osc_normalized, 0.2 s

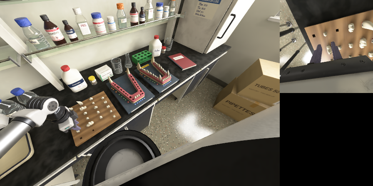R 521 245 90, 0 -1 -100, 95 30 0, 30. Base. Camera 240 -25 612, 57 -21 -79, -34 -94 0

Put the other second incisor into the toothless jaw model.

[-0.024, 0.096, -0.096, 0.000, 0.000, 0.000, 0.46, 0.000, 0.000, 0.000]
